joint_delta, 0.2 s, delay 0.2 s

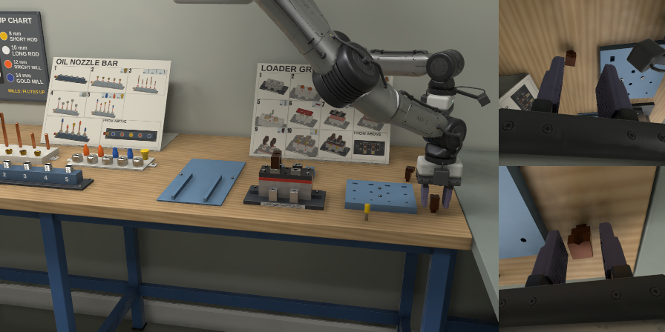R joints 40 6 -70 47 44 -66 -48, 517 -65 34, 0 0 -100, 100 1 0, 38. L joints 28 6 -33 74 20 -95 12, 529 100 154, 0 0 -100, -31 -95 0, 38. Torso joints 604. Base. Camera 298 -1309 573, -17 92 -36, 98 18 0

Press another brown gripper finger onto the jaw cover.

R500500500501500500500462 B500500500
